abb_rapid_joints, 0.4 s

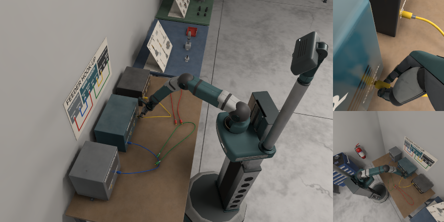R joints 41 76 72 10 88, 577 -409 910, 61 27 -75, -34 -76 -55, 2, tips 16 36 124, 15 61 126, 7 45 63. Torso joints 872. Base. Camera 632 884 2438, -13 -65 -75, -99 15 4
MoveAbsJ [41.3,75.8,72.1,9.9,88.2], vmax, fine, tool0;
g_MoveTo 1.6;
Set_thumb [16.0,36.2,123.7];
Set_index [15.3,60.6,126.1];
Set_middle [6.7,44.9,62.7];
Set_torso [872.3];
Set_base [0.0,0.0,0.0];

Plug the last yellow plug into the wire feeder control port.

MoveAbsJ [40.8,76.8,69.4,10.4,87.5], vmax, fine, tool0;
g_MoveTo 0.0;
Set_thumb [21.3,68.2,108.1];
Set_index [22.5,24.2,106.5];
Set_middle [6.7,44.9,62.8];
Set_base [0.1,0.0,0.0];
